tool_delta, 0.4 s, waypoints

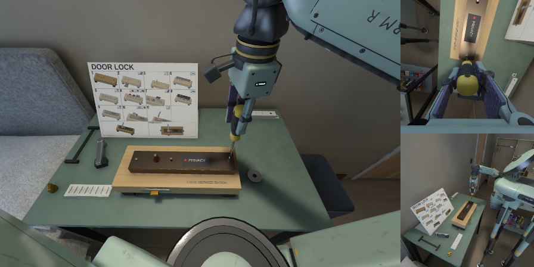R 88 254 266, 0 100 0, -17 0 99, 31. Base. Head 22 48. Camera 533, 0 74 67, 100 0 0

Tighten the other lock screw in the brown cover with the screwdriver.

R498500502499500607469 B500500500 E499500
